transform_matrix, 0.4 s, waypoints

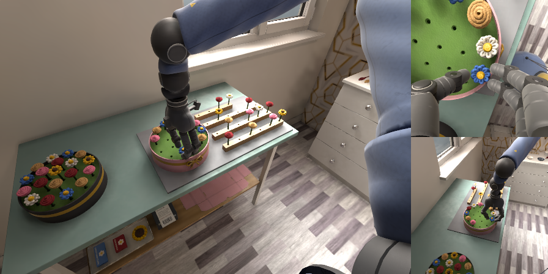R 608 -91 111, 0 0 -100, -91 -41 0, 32, tips 0 -28 176, 15 27 178, -15 26 177. Base. Camera 136 -29 595, 70 -22 -68, -30 -96 0
matrix: 0.414 -0.910 0.004 0.608 -0.910 -0.414 -0.001 -0.091 0.003 -0.003 -1.000 0.111; gripper: 0.032; thumb: 0.000 -0.028 0.176; index: 0.015 0.027 0.178; middle: -0.015 0.026 0.177
base: 0.000 0.000 0.000

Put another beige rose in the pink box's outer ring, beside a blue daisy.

matrix: 0.348 -0.938 0.006 0.627 -0.938 -0.348 0.001 -0.127 0.001 -0.006 -1.000 0.151; gripper: 0.052; thumb: 0.000 -0.038 0.176; index: 0.015 0.036 0.178; middle: -0.015 0.036 0.178
